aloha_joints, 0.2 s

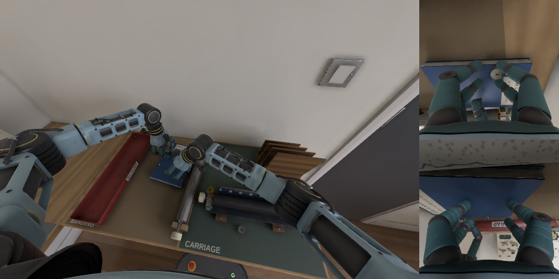R joints 51 -5 -71 72 57 -61 -108, 438 220 45, 7 59 -81, -99 11 0, 57, tips 19 -37 131, 19 37 130, -19 36 131, -19 -36 131. L joints 74 53 -87 84 85 -77 -160, 516 287 39, -2 -8 -100, 98 -20 0, 22, tips 19 19 131, 19 -19 131, -19 -19 131, -19 19 131. Torso joints 687. Base. Camera 132 15 587, 67 11 -74, 16 -99 0
[1.284, 0.923, -1.522, 1.474, 1.489, -1.347, -2.797, 0.20, 0.019, 0.019, 0.131, 0.019, -0.019, 0.131, -0.019, -0.019, 0.131, -0.019, 0.019, 0.131, 0.898, -0.089, -1.238, 1.252, 0.993, -1.062, -1.889, 0.51, 0.019, -0.037, 0.131, 0.019, 0.037, 0.130, -0.019, 0.036, 0.131, -0.019, -0.036, 0.131, 0.687, 0.000, 0.000, 0.000]

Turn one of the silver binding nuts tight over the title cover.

[1.301, 0.923, -1.511, 1.480, 1.499, -1.371, -2.782, 0.38, 0.018, 0.034, 0.130, 0.019, -0.026, 0.131, -0.019, -0.026, 0.132, -0.019, 0.032, 0.130, 0.896, -0.090, -1.237, 1.246, 0.997, -1.059, -1.894, 0.52, 0.019, -0.037, 0.131, 0.019, 0.036, 0.131, -0.019, 0.036, 0.131, -0.019, -0.036, 0.131, 0.687, 0.000, 0.000, 0.000]
